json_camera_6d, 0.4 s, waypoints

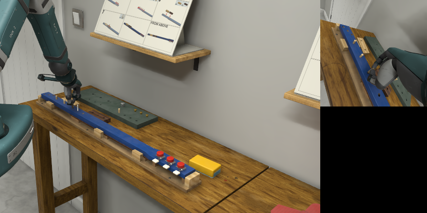R -349 -10 1531, -5 90 44, 25 -41 88, 0, tips 18 36 106, 19 54 108, 7 45 63. Base. Camera 1547, 5 -92 -39
{"arm": {"position": [-0.349, -0.010, 1.531], "rotation": [-0.968, -0.155, 0.199, 0.247, -0.415, 0.876], "gripper": 0.000, "thumb": [0.018, 0.036, 0.106], "index": [0.019, 0.054, 0.108], "middle": [0.007, 0.045, 0.063]}, "base": [0.000, 0.000, 0.000]}

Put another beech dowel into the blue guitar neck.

{"arm": {"position": [-0.349, -0.006, 1.533], "rotation": [-0.967, -0.155, 0.200, 0.247, -0.415, 0.875], "gripper": 0.000, "thumb": [0.018, 0.039, 0.104], "index": [0.019, 0.050, 0.106], "middle": [0.007, 0.045, 0.063]}, "base": [0.000, 0.000, 0.000]}
